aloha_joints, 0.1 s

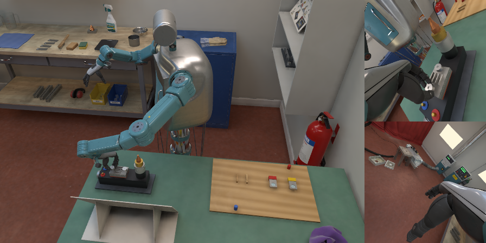R joints 29 47 -16 118 40 -90 30, 472 -315 249, 0 0 -100, 100 0 0, 96, tips 15 -12 123, 21 106 124, 4 106 125. L joints 71 39 -85 56 110 -97 -129, 439 304 121, 0 0 -100, 81 58 0, 17, tips 15 -30 124, 24 -62 126, 6 -62 125. Torso joints 450. Base. Camera 338 1417 1283, -19 -75 -64, -97 25 -1
[1.235, 0.674, -1.485, 0.976, 1.917, -1.691, -2.253, 0.18, 0.015, -0.030, 0.124, 0.024, -0.062, 0.126, 0.006, -0.062, 0.125, 0.505, 0.818, -0.272, 2.065, 0.698, -1.566, 0.532, 1.00, 0.015, -0.012, 0.123, 0.021, 0.106, 0.124, 0.004, 0.106, 0.125, 0.450, 0.000, 0.000, 0.000]

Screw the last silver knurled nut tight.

[1.202, 0.742, -1.436, 1.038, 1.962, -1.599, -2.076, 0.20, 0.016, -0.028, 0.124, 0.024, -0.064, 0.126, 0.006, -0.063, 0.125, 0.506, 0.818, -0.274, 2.065, 0.697, -1.567, 0.533, 1.00, 0.015, -0.012, 0.123, 0.021, 0.106, 0.124, 0.004, 0.106, 0.125, 0.450, 0.000, 0.000, 0.000]
